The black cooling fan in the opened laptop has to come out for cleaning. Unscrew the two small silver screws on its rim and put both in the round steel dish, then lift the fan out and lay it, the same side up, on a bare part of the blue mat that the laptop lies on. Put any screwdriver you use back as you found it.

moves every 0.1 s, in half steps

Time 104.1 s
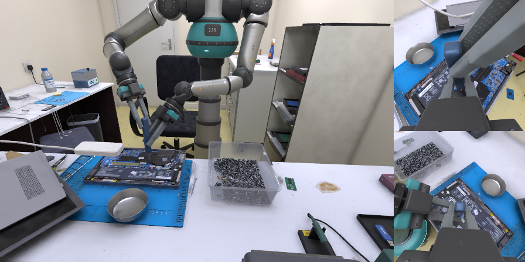C528 R457578397538582456424500435019e409517485 L457596397446570453434500575019e549547456

hold
hold
hold
hold
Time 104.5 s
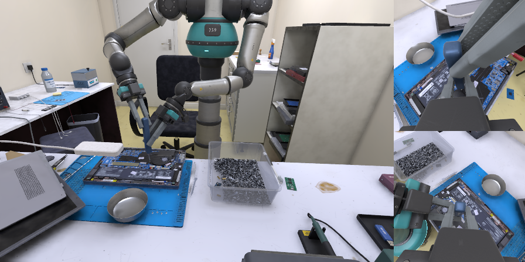C528 R457578397538582456424500435019e409517485 L457596397446570453434500575019e549547456

hold
hold
hold
hold
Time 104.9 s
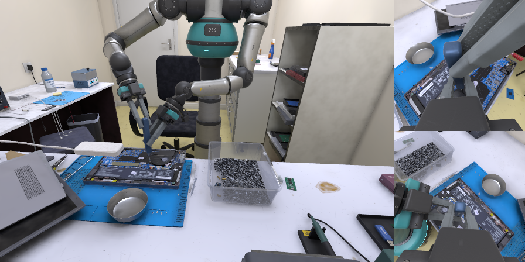C528 R457578397538582456424500435019e409517485 L457596397446570453434500575019e549547456

hold
hold
hold
hold
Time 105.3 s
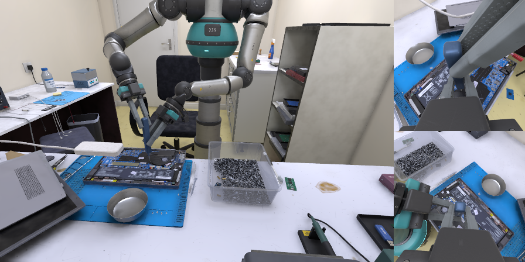C528 R457578397538582456424500435019e409517485 L457596397446570453434500575019e549547456

hold
hold
hold
hold
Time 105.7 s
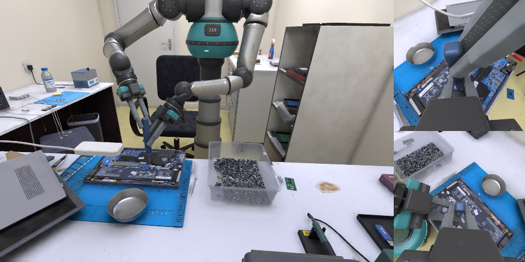C528 R457578397538582456424500435019e409517485 L457596397446570453434500575019e549547456

hold
hold
hold
hold
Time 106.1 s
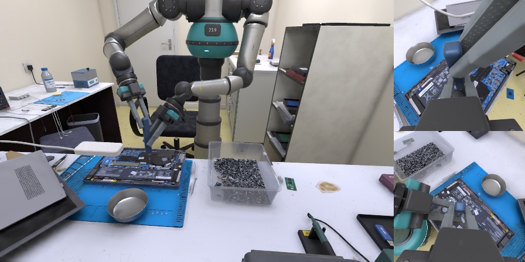C528 R457578397538582456424500435019e409517485 L457596397446570453434500575019e549547456

hold
hold
hold
hold
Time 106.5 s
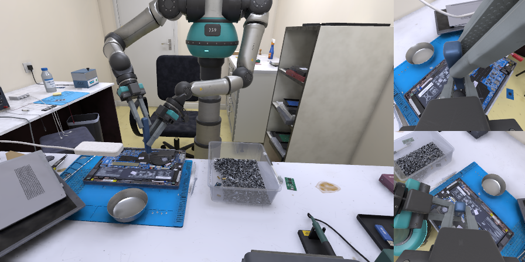C528 R456578397537582456424500435019e409517485 L457596397446570453434500575019e549547456

hold
hold
hold
hold
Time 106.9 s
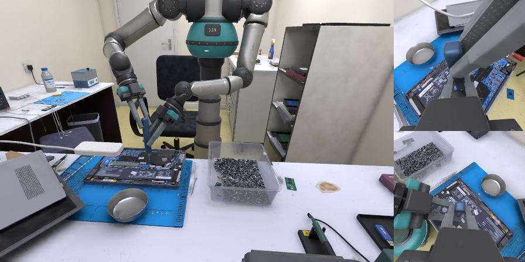C528 R457578397538582456424500435019e409517485 L457596397446570453434500575019e549547456

hold
hold
hold
hold
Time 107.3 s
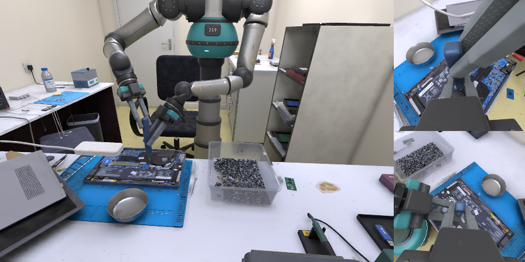C528 R457578397538582456424500435019e409517485 L457596397446570453434500575019e549547456

hold
hold
hold
hold
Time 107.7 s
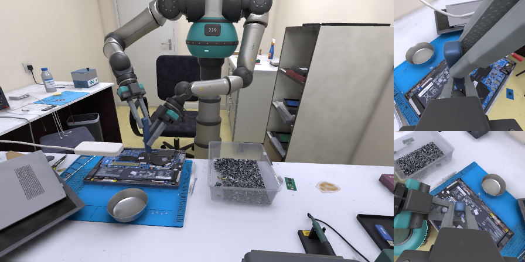C528 R456578397537582456424500435019e409517485 L457596397446569453434500575019e549547456

hold
hold
hold
hold
